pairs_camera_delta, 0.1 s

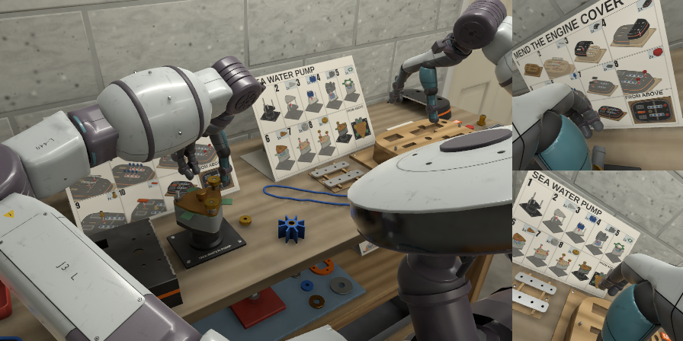R 402 -165 1048, 2 86 51, -39 -47 80, 119, tips 21 -14 152, 30 130 154, 6 130 155. L -115 5 947, 8 88 47, 87 17 -46, 67, tips 22 -10 153, 34 -98 154, 9 -98 154. Camera 632, -2 -86 -51

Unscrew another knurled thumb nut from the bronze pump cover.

R: position x=-1 y=+0 z=+0 thumb thumb_x=+0 thumb_y=+0 thumb_z=+0 | L: position x=-18 y=-3 z=+6 rotation rx=+0.4 ry=-0.2 rz=+0.1 grip=-17 thumb thumb_x=+0 thumb_y=-9 thumb_z=+0 index index_x=+0 index_y=+0 index_z=+0 middle middle_x=+0 middle_y=+0 middle_z=+0
